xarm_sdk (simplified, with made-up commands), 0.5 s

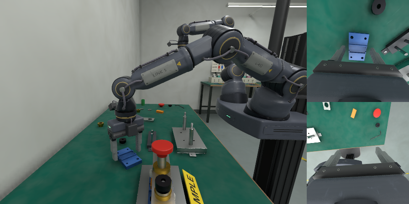R 391 -213 314, 0 0 -100, 0 -100 0, 110. L 643 341 28, 0 0 -100, -77 -64 0, 78. Base. Camera 540 787 314, 3 -97 -23, -100 -4 1
right.set_servo_cartesian([391.2, -213.1, 313.9, 180.0, 0.1, 0.0])
right.set_gripper_position(850)
left.set_servo_cartesian([643.4, 341.0, 27.7, 179.8, -0.1, -50.2])
left.set_gripper_position(603)
base.move(0.0, 0.0, 0.0)

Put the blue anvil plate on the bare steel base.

right.set_servo_cartesian([391.3, -212.9, 314.0, 180.0, 0.0, -0.1])
left.set_servo_cartesian([643.3, 341.1, 14.1, 179.8, -0.1, -50.6])
left.set_gripper_position(294)
